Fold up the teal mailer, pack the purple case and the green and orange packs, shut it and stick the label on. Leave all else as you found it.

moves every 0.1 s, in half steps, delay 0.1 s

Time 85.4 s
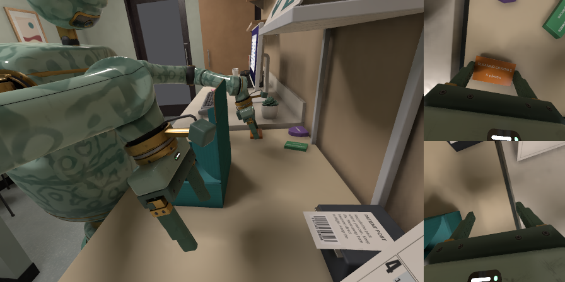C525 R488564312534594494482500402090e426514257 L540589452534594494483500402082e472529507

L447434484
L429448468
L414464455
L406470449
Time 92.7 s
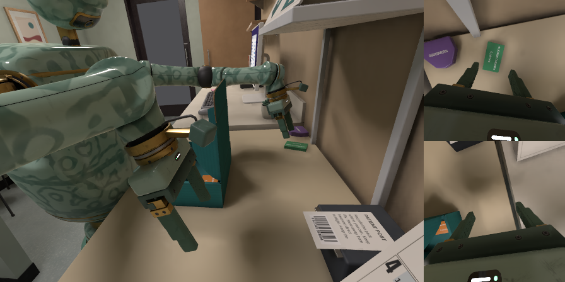C525 R488564311534594494482500402090e426514257 L564579420528594482449499414066e491529476

L500498500
hold
hold
hold
L512520494501502498500
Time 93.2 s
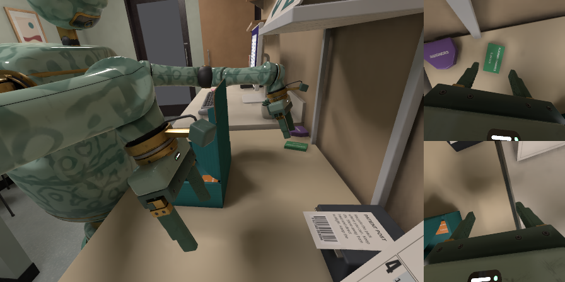C525 R488564311534594494482500402090e426514257 L564579420529594482449499414066e492529475

L526540489
L528550486
L521544489
L510534493
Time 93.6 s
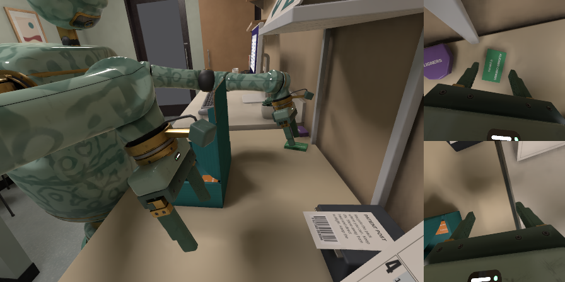C525 R488564311534594494482500402090e426514257 L568586418529594482448500415066e493532470

L505524496
hold
hold
hold
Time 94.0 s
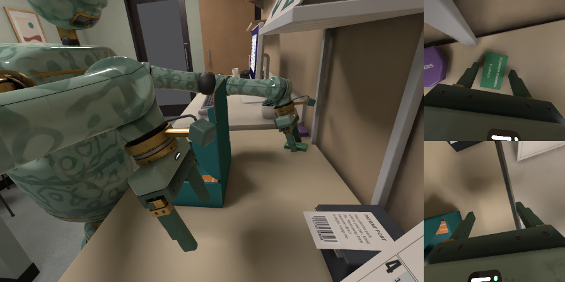C525 R488564311534594494482500402090e426514257 L570591417529594482448500415066e493535466

L499500502500500500460
L500500500500500500460
L500500500500500500460
L500498500500500500490
L499498502500500500490
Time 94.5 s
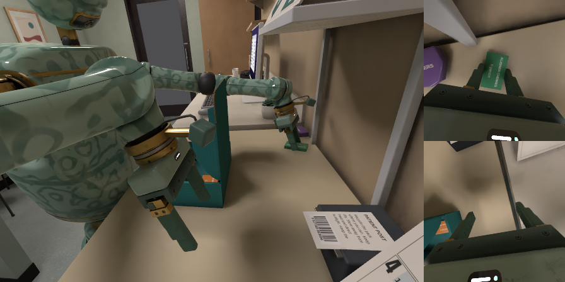C525 R488564311534594494482500402090e426514257 L570591417529594482448500415044e493535466

L497492500500500500490
L493484502
L483458509
L468434516500498500500
L441436518500494500500
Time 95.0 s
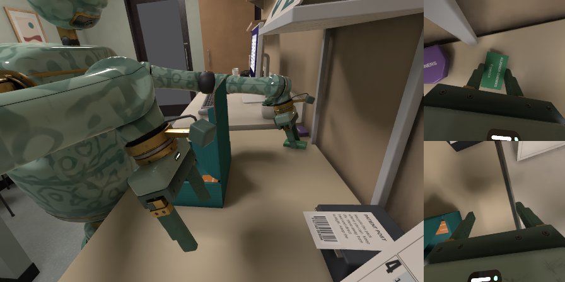C525 R488564311534594494482500402090e426514257 L568587418530594483448500415044e493533469

L414456517500490503500
L397472517500486503500
L389478516500484503500
L385482518500484503500
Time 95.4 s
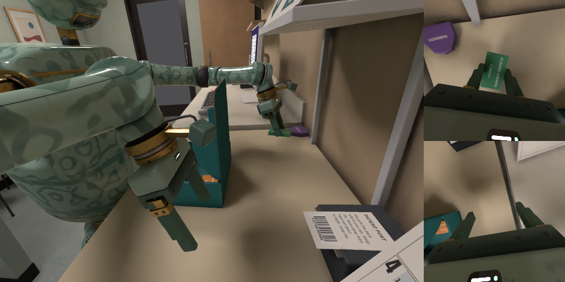C525 R488564312534594494482500402090e426514257 L556577421531594484453501412044e488529484

L383482519500482503500
L384484517500482503500
L384482517500482503500
L385482518500484503500
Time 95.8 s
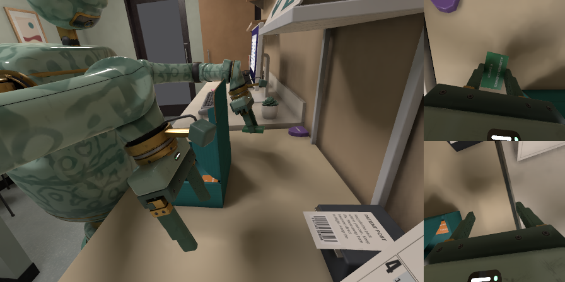C525 R488564312534594494482500402090e426514257 L530573425533594489466501406044e481526497

L385482516500484503500
L390486506500484503500
L394486494500486503500
L406490469502490507500
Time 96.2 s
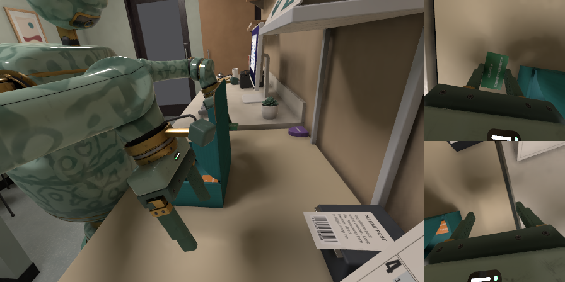C525 R488564312534594494482500402090e426514257 L507569428534594492477500403044e477521503

L417494444503494512500
L431498419503496510500
L442500408500498503500
L457500402499500494500
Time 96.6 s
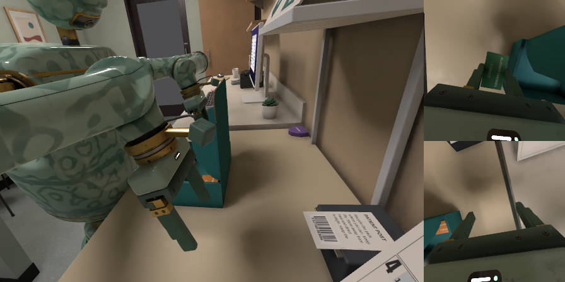C525 R488564312534594494482500402090e426514257 L489568418530595495482501402044e485514491

L469502399497500490500
L478502397
L482502395e518494381
L482502395e509504386
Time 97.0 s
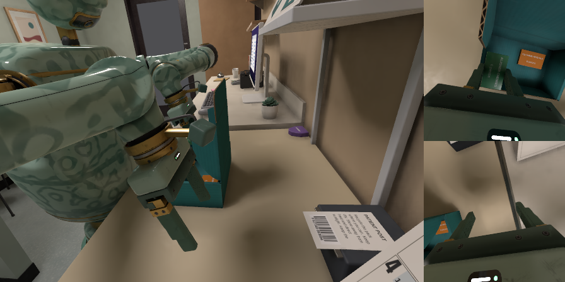C525 R488564312534594494482500402090e426514257 L482568397534594495483501401044e495508464

L480502397
L482502398
L483502407
L489502439e491510443
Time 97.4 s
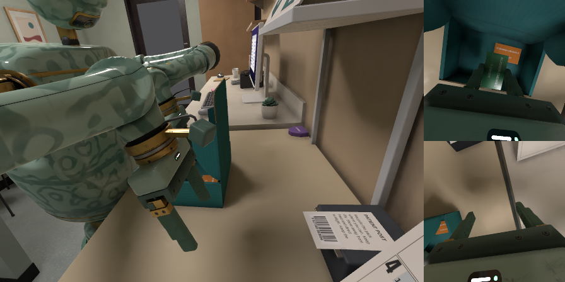C525 R488564311534594494482500402090e426514257 L479569376534594495483501401044e495507441

L495500474
hold
hold
hold
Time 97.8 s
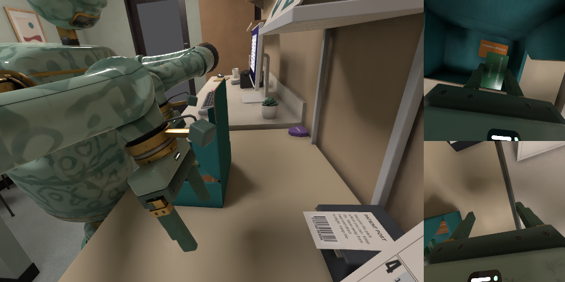C525 R488564311534594494482500402090e426514257 L477569368534594495483501402044e493509434

hold
L511516496
L524534491
L533548490
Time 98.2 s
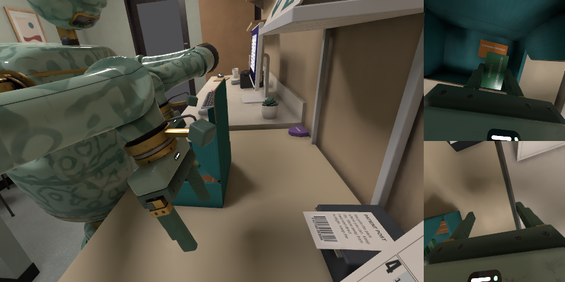C525 R488564311534594494482500402090e426514257 L478570368534594494482500402044e494510434

L532550491498502499500
L530550493
L529548495e500552510
L524538498e498542509
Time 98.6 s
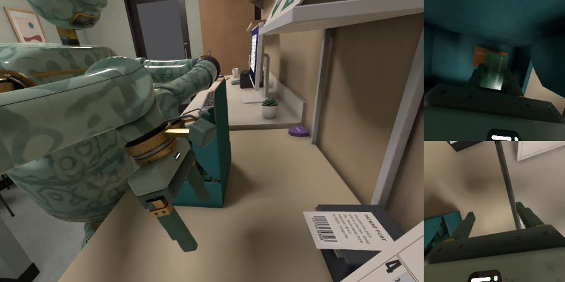C525 R488564311534594494482500402090e426514257 L485581365534594494482500402044e494519435

L516524499500500500510e498528506
L506510499e499512502
hold
L500500500
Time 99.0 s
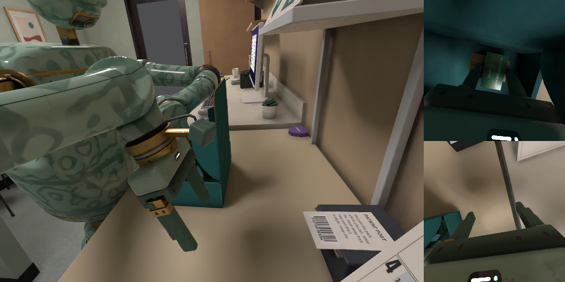C525 R488564312534594494482500402090e426514257 L488587365533594494482500402054e494526436

L500498500
L494492501
L486478502
L471448505
L456422512
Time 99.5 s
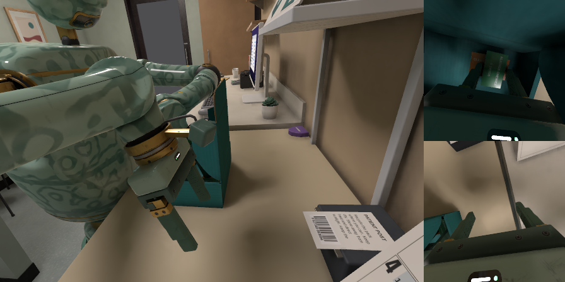C525 R488564311534594494482500402090e426514257 L487585365533594494482500402054e494524436

L455418523
L464432541
L487458570e506462558
L506482598e510486596
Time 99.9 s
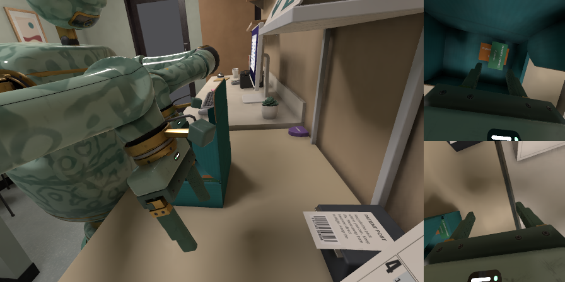C525 R488564311534594494482500402090e426514257 L479570370534594493482500402054e494509437

L517494613e506502615
L517496616e497504623
L516496615e485508625
L517496613502498501500e475514635
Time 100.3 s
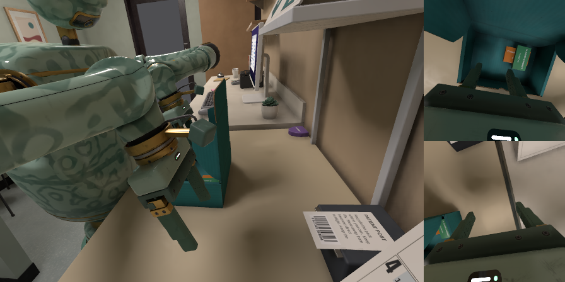C525 R488564312534594494482500402090e426514257 L481567391534594493481500402054e495508459

L524498611502498507500
L533500608503500512500
L546500601
L559500595501498498506
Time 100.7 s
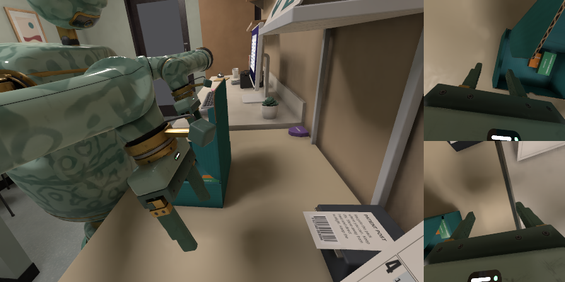C525 R488564312534594494482500402090e425514257 L485567411531595494482499402054e488512487

L572502580500496490500
L584502564500496487509
L598506547500494490500
L606506536500492493508
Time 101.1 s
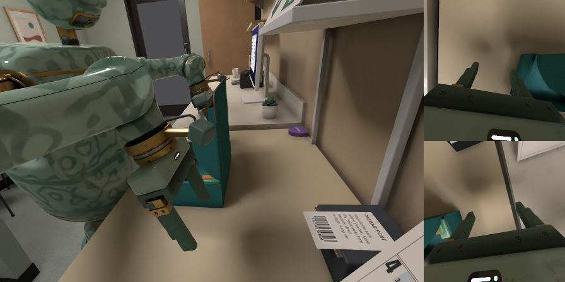C525 R488564312534594494482500402090e425514257 L501567430533594494483500401067e475517505

L610506531500492493500
L611506529500492493507
L609506528499494494500
L612504528499494494508
